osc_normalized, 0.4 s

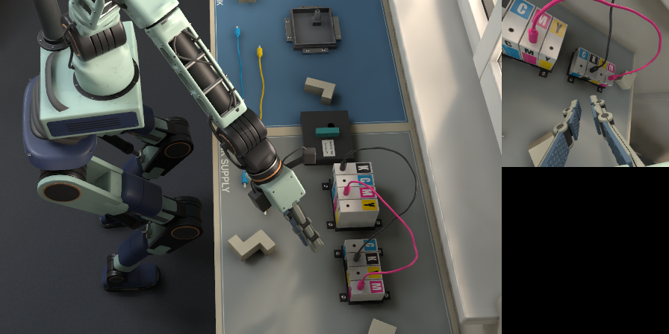R 403 -480 97, 41 -39 -82, 34 -77 54, 21. Base. Camera 196 -1036 1275, 9 53 -84, 99 -16 0

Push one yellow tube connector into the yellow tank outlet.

[-0.067, 0.190, -0.010, -0.274, 0.211, 0.169, 0.70, 0.000, 0.000, 0.000]
